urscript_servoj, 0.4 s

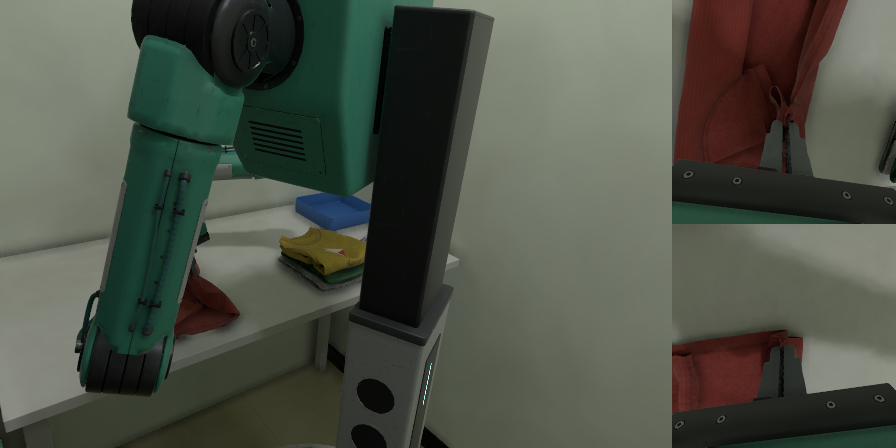R joints 36 20 -53 75 28 -99 62, 586 -203 43, -5 -29 -96, -37 -88 28, 2. L joints 7 14 -49 113 25 -89 32, 363 -21 89, 4 -32 -95, -39 -87 28, 5. Torso joints 810. Base. Camera -286 667 603, 38 -84 -38, -89 -44 9
servoj([0.6254, 0.3453, -0.9310, 1.3080, 0.4964, -1.7216, 1.0812]) # right
rq_move(249) # right
servoj([0.1255, 0.2481, -0.8577, 1.9670, 0.4279, -1.5581, 0.5529]) # left
rq_move(244) # left
set_torso([0.810])
set_base([0.000, 0.000, 0.0000])

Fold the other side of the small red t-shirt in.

servoj([0.6607, 0.2777, -0.9689, 1.2029, 0.4594, -1.7505, 1.0906]) # right
rq_move(255) # right
servoj([0.0996, 0.3142, -0.7879, 1.8982, 0.5476, -1.4260, 0.4540]) # left
rq_move(239) # left
set_base([0.000, 0.000, -0.0002])
